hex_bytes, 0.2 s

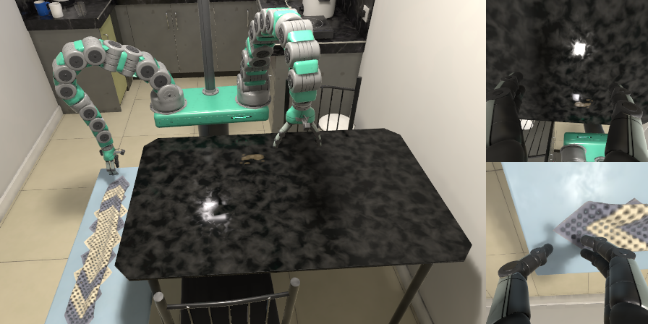R -696 1275 1427, 4 100 1, 2 1 -100, 41, tips 0 -30 146, 12 29 147, -12 29 147. L 178 761 980, 0 100 0, -100 0 -10, 126, tips 0 75 145, 12 -74 147, -12 -74 147. Camera 1818, -1 65 76, 100 1 0

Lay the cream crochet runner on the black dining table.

82083597E7E77B9821ABE8008008008008008008008008008007FF800800800800000800800800800800800800800800
